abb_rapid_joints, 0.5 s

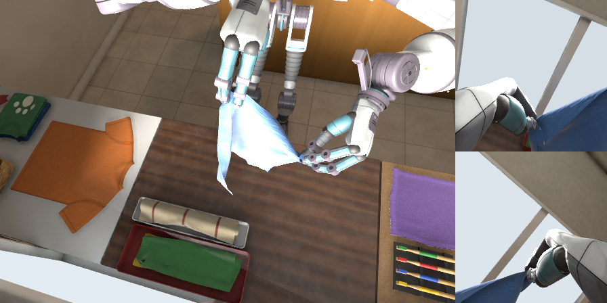R joints 133 24 -72 102 38 -95 65, 803 23 1405, 55 -11 -83, 83 0 55, 0, tips 20 50 153, 30 62 155, 6 61 154. L joints 104 64 -64 117 52 -47 103, 793 190 1214, 39 -72 -57, -91 -39 -13, 0, tips 20 -47 154, 28 -64 155, 6 -64 153. Torso joints 435. Base. Camera 1101 118 1812, -42 -17 -89, -26 96 -7
T_ROB_R: MoveAbsJ [132.9,24.5,-72.2,102.2,38.5,-95.4,65.4], vmax, fine, tool0;
T_ROB_R: g_MoveTo 0.0;
T_ROB_R: Set_thumb [19.8,50.0,153.0];
T_ROB_R: Set_index [29.6,61.6,154.6];
T_ROB_R: Set_middle [5.9,60.6,154.0];
T_ROB_L: MoveAbsJ [104.2,64.5,-64.4,117.4,52.0,-47.4,102.6], vmax, fine, tool0;
T_ROB_L: g_MoveTo 0.0;
T_ROB_L: Set_thumb [20.4,-47.4,153.7];
T_ROB_L: Set_index [28.0,-64.5,155.3];
T_ROB_L: Set_middle [6.5,-63.5,152.8];
Set_torso [434.9];
Set_base [0.0,0.0,0.0];

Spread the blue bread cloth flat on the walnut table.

T_ROB_R: MoveAbsJ [134.2,22.8,-72.4,100.7,37.7,-96.2,64.5], vmax, fine, tool0;
T_ROB_R: Set_thumb [25.0,79.6,140.2];
T_ROB_R: Set_index [28.8,41.9,145.2];
T_ROB_R: Set_middle [6.8,51.0,148.8];
T_ROB_L: MoveAbsJ [96.2,62.1,-61.8,119.1,42.0,-42.0,120.9], vmax, fine, tool0;
T_ROB_L: Set_thumb [25.0,-79.8,140.1];
T_ROB_L: Set_index [28.8,-41.5,145.2];
T_ROB_L: Set_middle [6.8,-57.2,149.4];
Set_base [-0.1,0.0,0.0];
